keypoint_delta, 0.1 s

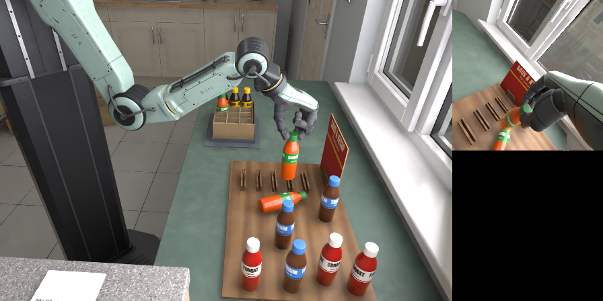R 185 447 760, 5 100 1, 96 -5 28, 16, tips 19 38 148, 31 73 150, 8 74 149, -13 52 68. Base. Camera 1467, 1 55 83, 100 -1 0

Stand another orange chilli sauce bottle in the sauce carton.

R483497550515500506486501499t503529489i497483494m499486494r500500500 B500500500
